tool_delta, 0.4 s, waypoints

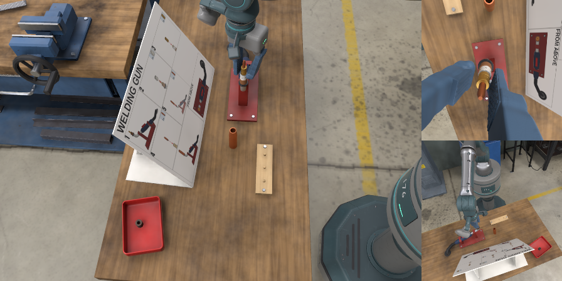R 34 722 617, 0 100 0, -86 0 51, 23. Base. Camera 928, -5 87 49, 100 6 0

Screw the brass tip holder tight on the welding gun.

R509496500500500390500 B500500500
